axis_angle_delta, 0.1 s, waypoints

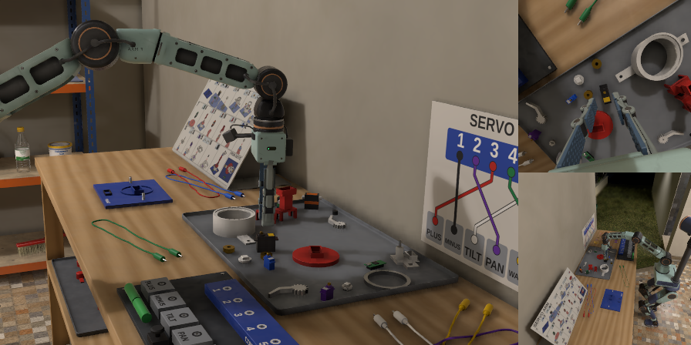R 668 -134 93, -1 -1 -100, 28 96 -1, 38. Base. Camera 95 -1373 540, 39 88 -25, 91 -40 1

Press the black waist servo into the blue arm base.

position: 0.0 0.0 -0.6
base: 0.0 0.0 0.0
